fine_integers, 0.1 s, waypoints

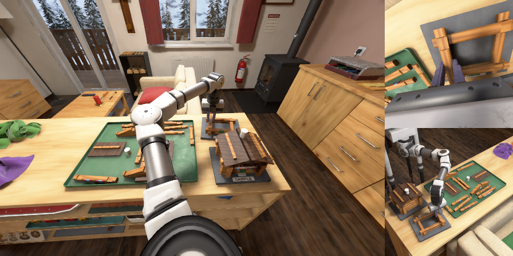R 833 -116 73, 0 0 -100, -11 -99 0, 19. Base. Camera 254 -1 530, 74 -1 -67, -2 -100 0
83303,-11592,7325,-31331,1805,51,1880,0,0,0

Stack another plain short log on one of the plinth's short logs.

83202,-11590,6725,-31263,1765,93,1082,-26,38,1
